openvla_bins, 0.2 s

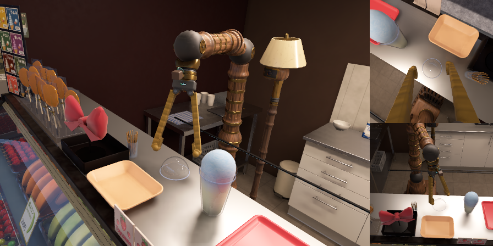R -26 81 809, -13 99 8, -98 -14 14, 106. Camera 466, 8 -92 -38

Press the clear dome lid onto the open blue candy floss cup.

128 131 129 128 128 128 193
